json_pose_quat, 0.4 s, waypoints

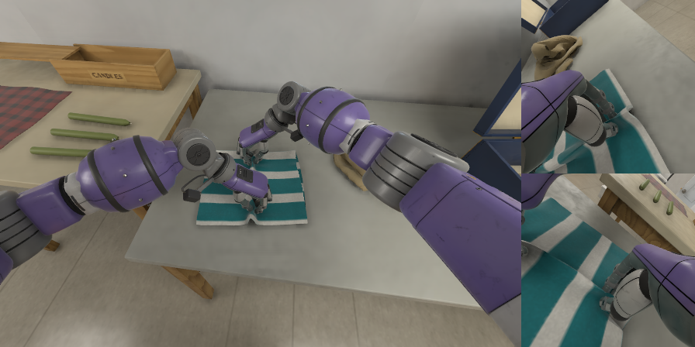R 599 20 25, 0 0 -100, 0 100 0, 3, tips 16 41 122, 19 60 125, 3 59 125, -12 55 122. L 442 21 26, 0 0 -100, 0 100 0, 3, tips 17 -41 123, 24 -59 126, 4 -60 125, -13 -53 122. Base. Head 0 52. Camera 172 0 511, 61 0 -79, 0 -100 0
{"right": {"position": [0.599, 0.020, 0.025], "rotation": [0.000, 0.002, -1.000, 0.002], "gripper": 0.003, "thumb": [0.016, 0.041, 0.122], "index": [0.019, 0.060, 0.125], "middle": [0.003, 0.059, 0.125], "ring": [-0.012, 0.055, 0.122]}, "left": {"position": [0.442, 0.021, 0.026], "rotation": [0.002, 0.000, 1.000, 0.000], "gripper": 0.003, "thumb": [0.017, -0.041, 0.123], "index": [0.024, -0.059, 0.126], "middle": [0.004, -0.060, 0.125], "ring": [-0.013, -0.053, 0.122]}, "base": [0.000, 0.000, 0.000], "head": [0.000, 0.909]}

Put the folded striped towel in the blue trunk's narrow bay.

{"right": {"position": [0.599, 0.020, 0.053], "rotation": [0.000, 0.001, -1.000, 0.002], "gripper": 0.000, "thumb": [0.019, 0.067, 0.109], "index": [0.020, 0.041, 0.117], "middle": [0.004, 0.050, 0.121], "ring": [-0.012, 0.054, 0.121]}, "left": {"position": [0.442, 0.020, 0.053], "rotation": [0.000, 0.001, 1.000, 0.001], "gripper": 0.000, "thumb": [0.019, -0.069, 0.109], "index": [0.020, -0.039, 0.117], "middle": [0.005, -0.049, 0.120], "ring": [-0.013, -0.052, 0.122]}, "head": [0.000, 0.908]}
